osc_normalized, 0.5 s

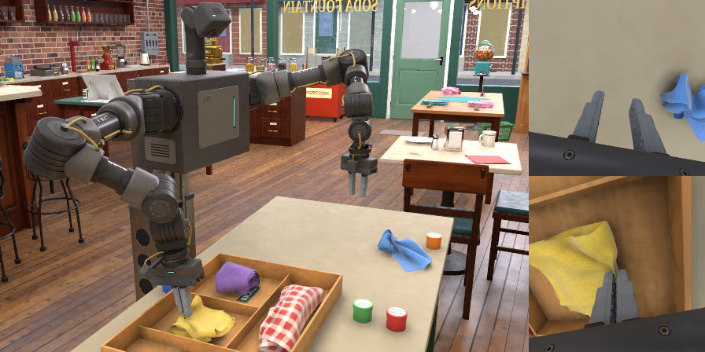R 353 -465 37, 17 2 -99, -98 -13 -17, 3. L 491 261 150, 0 1 -100, 98 -22 -1, 31. Base. Camera 1060 -1307 657, -49 83 -26, 86 51 0

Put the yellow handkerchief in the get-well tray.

[-0.047, -0.007, -0.001, 0.000, 0.000, 0.000, 0.68, 0.000, 0.000, 0.000, 0.000, 0.000, 0.000, 0.43, 0.000, 0.000, 0.000]
